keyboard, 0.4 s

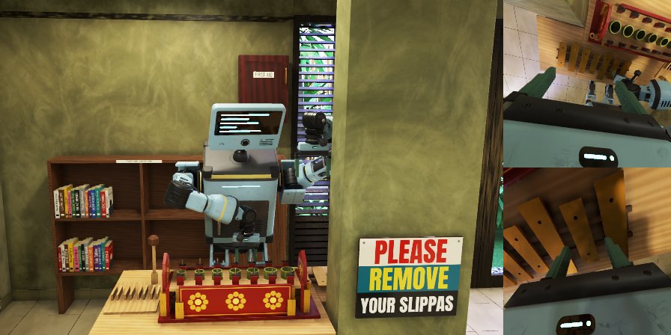R -19 710 1787, 0 100 0, -100 0 6, 63. L 239 305 1679, 0 100 0, -100 0 -7, 110. Base. Camera 1538, 0 17 99, 100 -1 0

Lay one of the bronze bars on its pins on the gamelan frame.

R> d10 f21 w4 q3
